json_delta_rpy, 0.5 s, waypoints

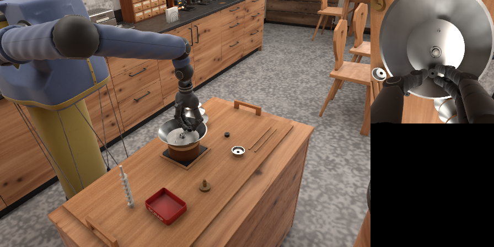R 709 78 138, 1 1 -100, -100 7 -1, 13, tips 0 -20 176, 15 16 178, -15 15 178. Base. Camera 1296 -821 863, -47 69 -55, 85 51 -8

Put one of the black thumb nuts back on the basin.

{"arm": {"position": {"x": -3.1, "y": -1.4, "z": 0.3}, "rotation": {"roll": -0.5, "pitch": 0.1, "yaw": 1.9}, "grip": 0.13, "thumb": {"thumb_x": 0.0, "thumb_y": -3.4, "thumb_z": 0.2}, "index": {"index_x": 0.0, "index_y": 4.1, "index_z": -0.1}, "middle": {"middle_x": 0.0, "middle_y": 3.5, "middle_z": 0.2}}}
